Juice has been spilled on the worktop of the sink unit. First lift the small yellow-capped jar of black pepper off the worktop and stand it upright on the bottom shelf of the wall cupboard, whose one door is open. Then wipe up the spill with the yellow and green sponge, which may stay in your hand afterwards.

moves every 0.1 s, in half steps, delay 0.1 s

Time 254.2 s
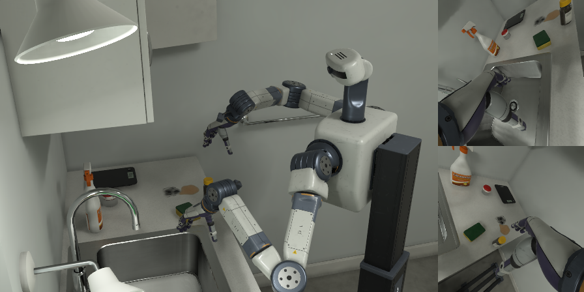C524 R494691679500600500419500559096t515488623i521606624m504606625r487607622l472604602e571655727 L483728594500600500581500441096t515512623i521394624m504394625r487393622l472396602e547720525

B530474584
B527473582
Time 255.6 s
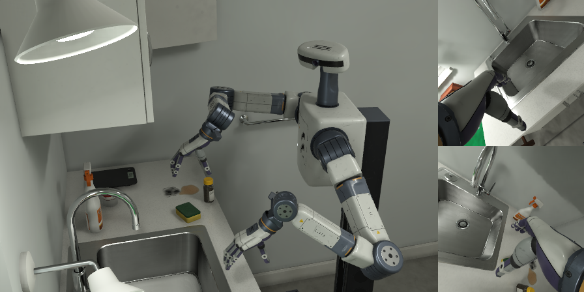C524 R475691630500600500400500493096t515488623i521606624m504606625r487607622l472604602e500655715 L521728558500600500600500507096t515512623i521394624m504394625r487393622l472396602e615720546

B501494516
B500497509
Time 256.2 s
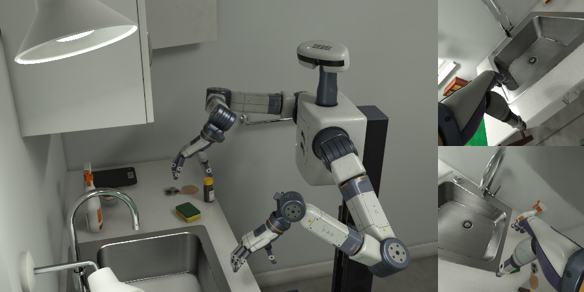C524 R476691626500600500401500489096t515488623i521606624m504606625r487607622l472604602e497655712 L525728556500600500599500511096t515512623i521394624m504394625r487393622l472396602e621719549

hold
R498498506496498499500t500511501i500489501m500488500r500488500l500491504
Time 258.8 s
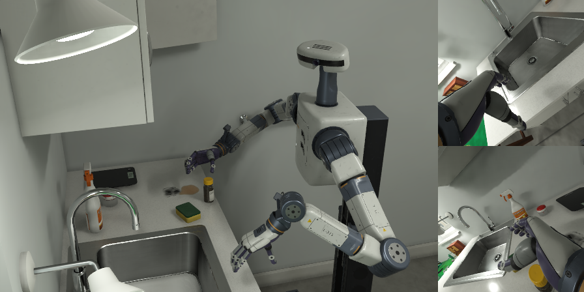C524 R479721695491528404401488506080t515500625i521594625m504594625r488595622l473596607e563699796 L525728556500600500599500511096t515512623i521394624m504394625r487393622l472396602e621719549

R531568587486514492500e563484516
R531568587489514492500e547472517
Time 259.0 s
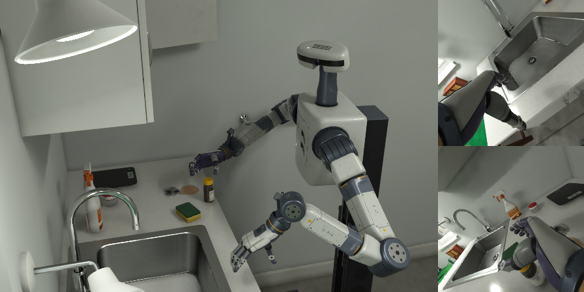C524 R482728705487523403401492511080t515500625i521594625m504594625r488595622l473596607e572700797 L525728557500600500599500511096t515512623i521394624m504394625r487393622l472396602e621719549

R527562579491512491500e532472513
R524552566494508491500e522476511
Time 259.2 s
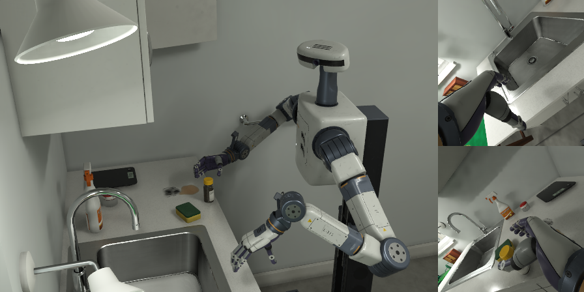C524 R486735714482519403402495517080t515500625i521594625m504594625r488595622l473596607e577697799 L525728557500600500599500511096t515512623i521394624m504394625r487393622l472396602e621719549

R517538549496506492500
R511526530
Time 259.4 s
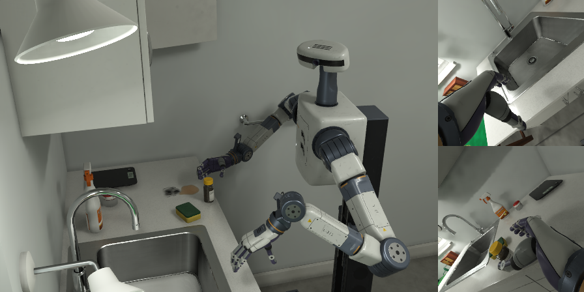C524 R488740721480518404402498520080t515500625i521594625m504594625r488595622l473596607e580694800 L525728557500600500599500511096t515512623i521394624m504394625r487393622l472396602e621719549

R505512514
hold
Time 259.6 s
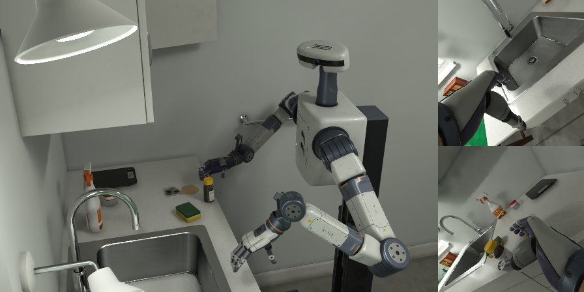C524 R489742723480517404402500521080t515500625i521594625m504594625r488595622l473596607e581693801 L525728557500600500599500511096t515512623i521394624m504394625r487393622l472396602e621719549

R500500500
hold
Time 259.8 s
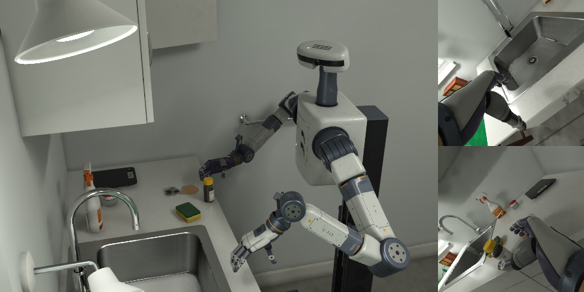C524 R489742723480517404402500521080t515500625i521594625m504594625r488595622l473596607e581692801 L525728557500600500599500511096t515512623i521394624m504394625r487393622l472396602e621719549

Rt500503500i500497500m500497500r500497500l500497501
R499502494t500504500i500495500m500495500r500495500l500496502
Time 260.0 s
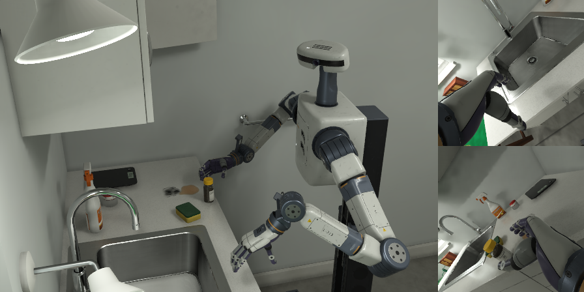C524 R489742723480517404402500521080t515500625i521594625m504594625r488595622l473595607e581692801 L525728557500600500599500511096t515512623i521394624m504394625r487393622l472396602e621719549

R499504487t500504500l500497501
R496508475500502500500t500503500i500499500m500499500
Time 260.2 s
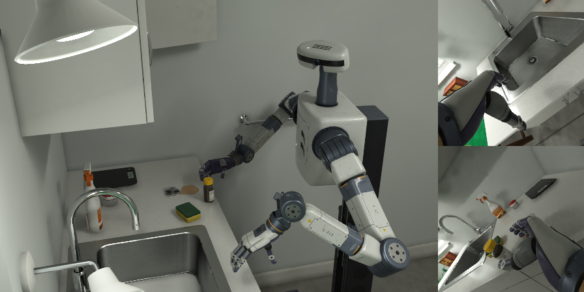C524 R489742723480517404402500520073t515503625i521591625m504591625r488591622l473592608e581693801 L525728557500600500599500511096t515512623i521394624m504394625r487393622l472396602e621719549

R494512464t500501500i500498500m500498500r500498500l500496501
R491514454t500504500i500495500m500495500r500495500
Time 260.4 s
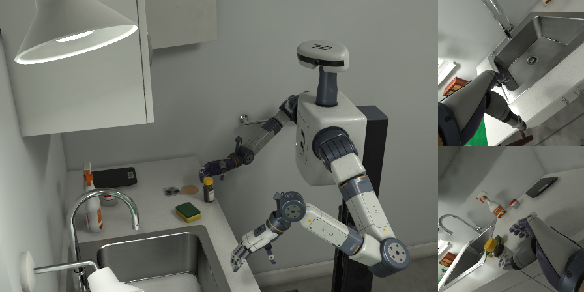C524 R488743719479517404402500521071t515504625i521590625m504590625r488590622l473591608e581696800 L525728557500600500599500511096t515512623i521394624m504394625r487393622l472396602e621719549

R490514449r500496500
R492512450t500501500i500499500m500499500
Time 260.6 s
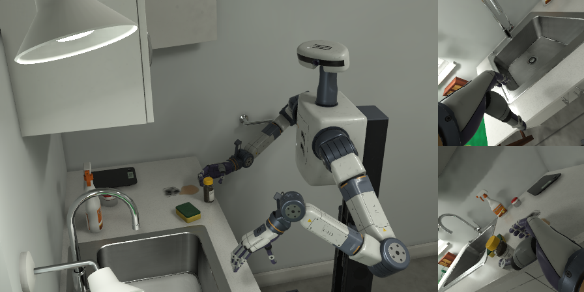C524 R487745714479517404402499521066t515506625i521587625m504587625r488587622l472588609e581701797 L525728557500600500599500511096t515512623i521394624m504394625r487393622l472396602e621719549

R493508455t500505500i500497500m500499500
R495504467t500501500i500499500
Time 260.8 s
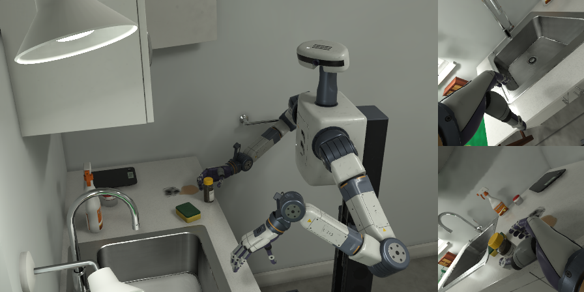C524 R486746709479517404402500521064t515507625i521586625m504586625r488586622l472588609e581707794 L525728557500600500599500511096t515512623i521394624m504394625r487393622l472396602e621719549

R496504478t500505500i500497500m500498500
R498502489t500499500i500501500m500500499
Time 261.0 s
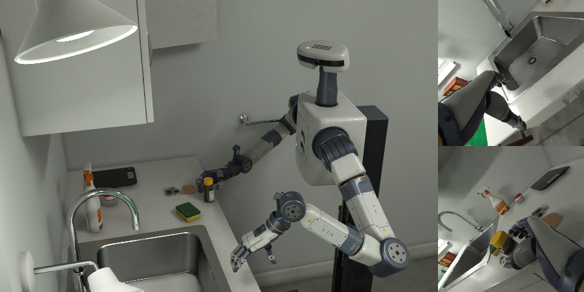C524 R486747705479517404402500521061t515509625i521584625m504585625r488586622l472588609e581711792 L525728556500600500599500511096t515512623i521394624m504394625r487393622l472396602e621719549

Rm500501500
Rm500501500
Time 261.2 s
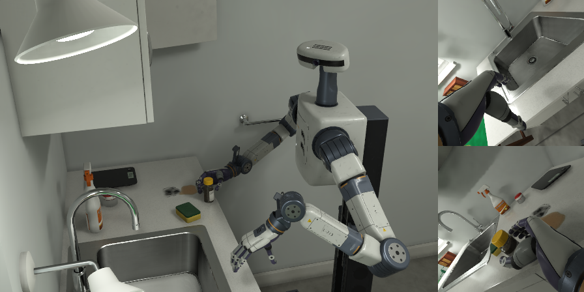C524 R485747704479517404402500521060t515510625i521584625m504585625r488586622l472588609e581712791 L525728556500600500599500511096t515512623i521394624m504394625r487393622l472396602e621719549

Rt500503500i500496500m500497500r500497500l500496500
Rt500504500i500495500m500495500r500495500l500495500
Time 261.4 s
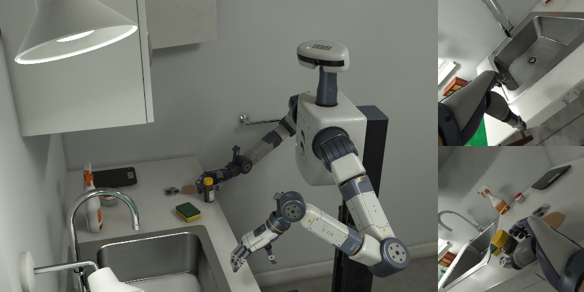C524 R485747705479517404402500521062t515509625i521585625m504586625r488586622l472588609e581712791 L525728557500600500599500511096t515512623i521394624m504394625r487393622l472396602e621719549

Rt500504500i500495500m500495500r500495500l500495500
Rt500504500i500495500m500495500r500495500l500495500
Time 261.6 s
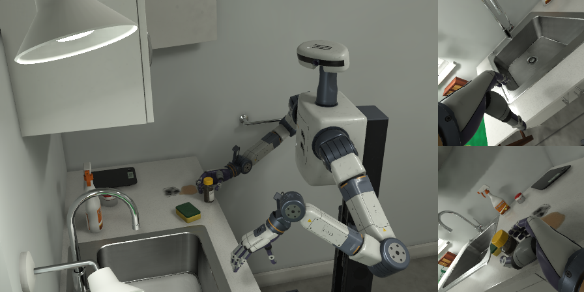C524 R485747705479517404402500521055t515512625i521581625m504582625r488583622l473583609e581712791 L525728557500600500599500511096t515512623i521394624m504394625r487393622l472396602e621719549

Rt500504500i500495500m500495500r500495500l500495500
Rt500504500i500495500m500495500r500495500l500495500
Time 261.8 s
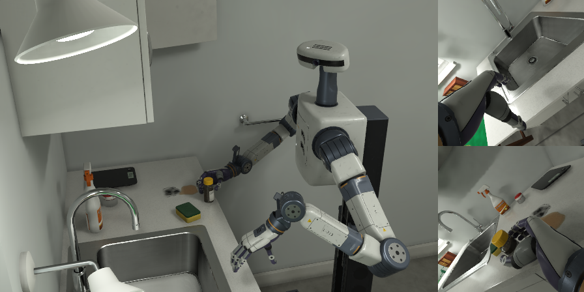C524 R485747705479517404402500521050t515514625i521578625m504579625r488580622l473580609e581712791 L525728557500600500599500511096t515512623i521394624m504394625r487393622l472396602e621719549

Rt500504500i500495500m500495500r500495500l500495500
Rt500504500i500495500m500495500r500495500l500495500
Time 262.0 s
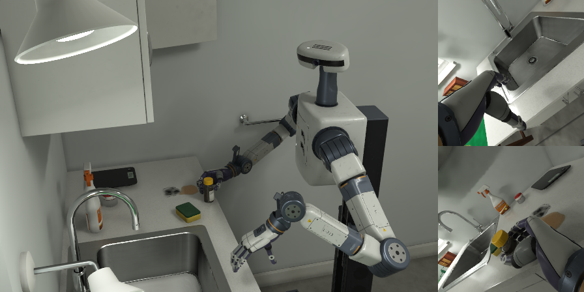C524 R485747705479517404402500521044t515516625i521575625m504576625r488577622l472577609e581712791 L525728557500600500599500511096t515512623i521394624m504394625r487393622l472396602e621719549

Rt500505500i500495500m500495500r500495500l500495500
Rt500500499i500499500m500498500r500495500l500495500
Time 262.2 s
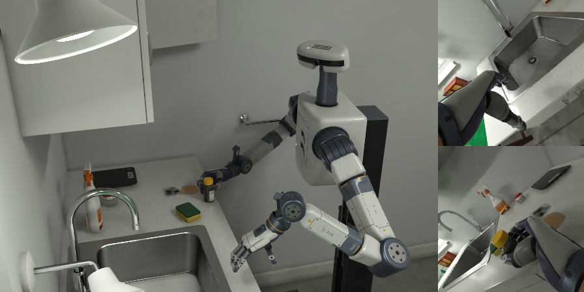C524 R485747705479517404402500521040t515517625i521573626m504573625r488573622l472574609e581712791 L525728557500600500599500511096t515512623i521394624m504394625r487393622l472396602e621719549

Rt500505499i500498499m500500499r500495500
Rt500511498i500496499m500499499
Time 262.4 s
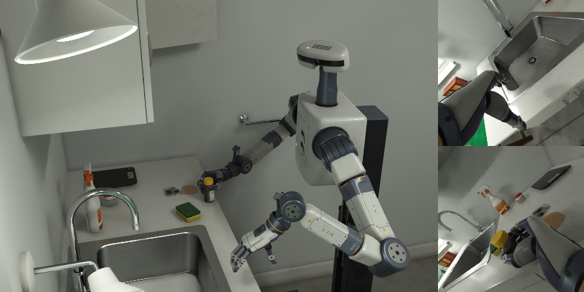C524 R485747705479517404402500521040t515517624i521572626m504572625r488571622l472571609e581712791 L525728557500600500599500511096t515512623i521394624m504394625r487393622l472396602e621719549

Rt501515498i500494499m500498499r500498499
R500492500r500497499
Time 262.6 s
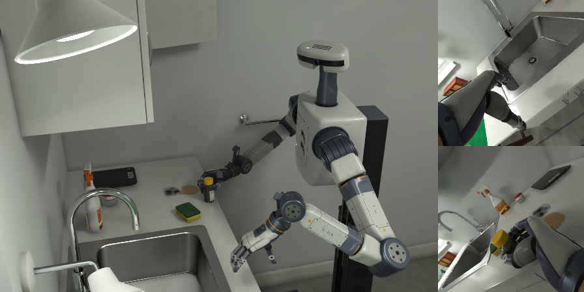C524 R485747705479517404402499521039t515519624i521572625m504573625r488570622l472570609e581712791 L525728557500600500599500511096t515512623i521394624m504394625r487393622l472396602e621719549

R500480500t500513498i500492499m500496500l500499500
R500460500r500498499
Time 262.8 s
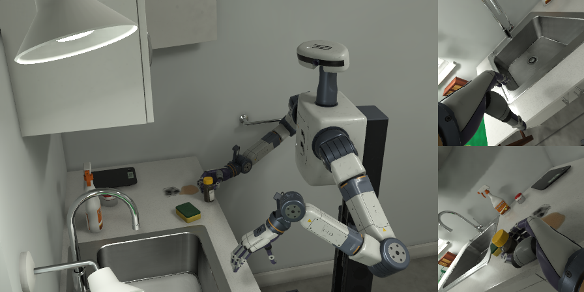C524 R485746705479518404402500521038t516520624i521572625m504573625r487571622l472570609e581712791 L525728557500600500599500511096t515512623i521394624m504394625r487393622l472396602e621719549

R500446500498500499500
R500448500
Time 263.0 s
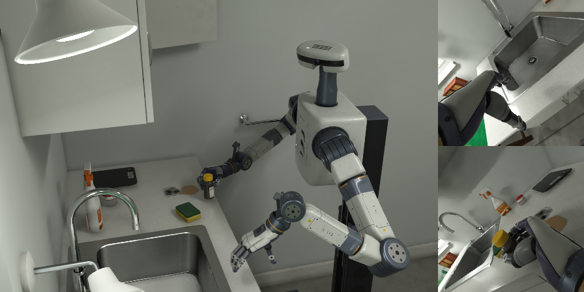C524 R485741705479517404402500521037t515519624i521571626m504572625r487571622l472569609e582711792 L525728557500600500599500511096t515512623i521394624m504394625r487393622l472396602e621719549

R500464500
R500480500
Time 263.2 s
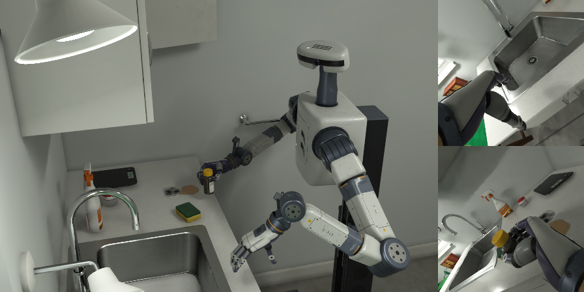C524 R485736705479517404402500521037t515519624i521571626m504572625r487571621l472569609e583709793 L525728557500600500599500511096t515512623i521394624m504394625r487393622l472396602e621719549

hold
hold
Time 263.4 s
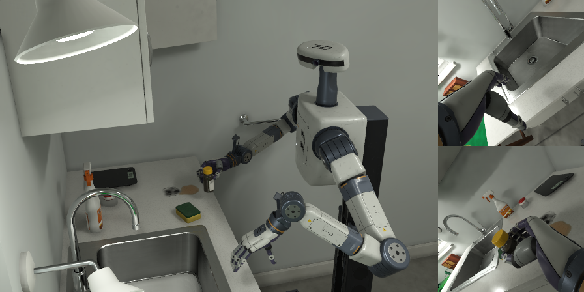C524 R485734705479517404402500521037t515519624i521571626m504572625r487571621l472569609e583709793 L525728557500600500599500511096t515512623i521394624m504394625r487393622l472396602e621719549

hold
R496490502500502500500
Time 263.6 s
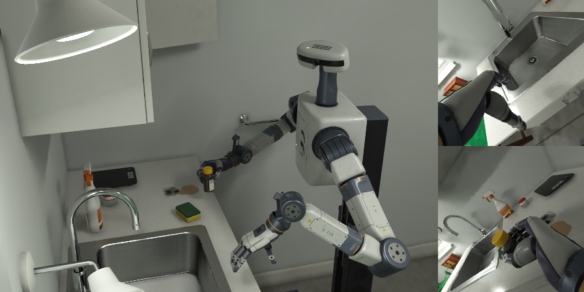C524 R485734705479517404402500521037t515519624i521571626m504572625r487571621l472569609e583708793 L525728557500600500599500511096t515512623i521394624m504394625r487393622l472396602e621719549

R488478506500504500500
R477460511502508501500
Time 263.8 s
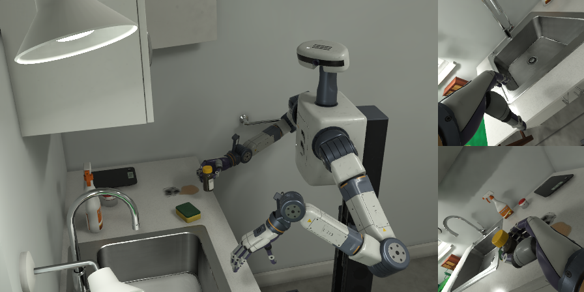C524 R485733705478517404403500522037t515519624i521571626m504572625r487571621l472569609e583709793 L525728557500600500599500511096t515512623i521394624m504394625r487393622l472396602e621719549

R468440517502512501500
R462424522500516500500
